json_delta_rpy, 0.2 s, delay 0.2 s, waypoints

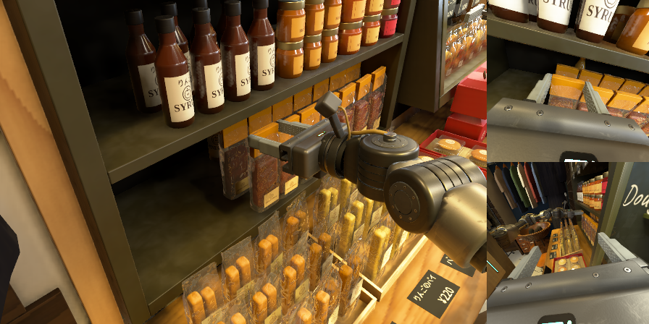R 480 -76 260, 6 100 -7, 100 -6 5, 110. L 628 536 172, 99 -1 -12, -1 -100 0, 61. Camera 266 942 476, 61 -57 -55, -71 -71 -4

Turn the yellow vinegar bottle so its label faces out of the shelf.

{"right": {"position": {"x": -0.2, "y": -0.1, "z": 0.1}}, "left": {"position": {"x": 12.1, "y": 45.7, "z": -0.1}, "rotation": {"roll": 0.0, "pitch": 0.0, "yaw": 0.1}, "grip": 0.46}}
